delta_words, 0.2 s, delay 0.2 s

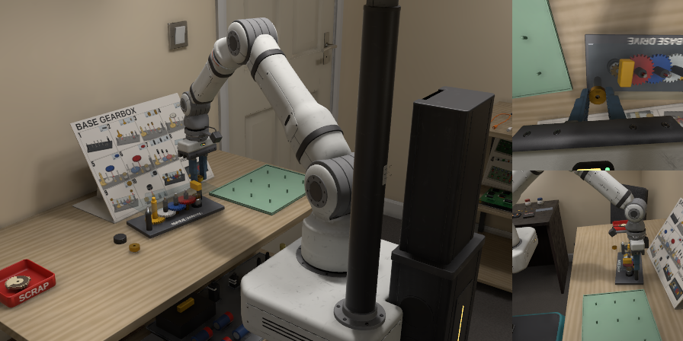R -171 665 1599, 0 100 0, -66 0 -75, 25. Base. Camera 1511, 0 37 93, 100 0 0

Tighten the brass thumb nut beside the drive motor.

R right 0 cw 1 open 10 B500500500
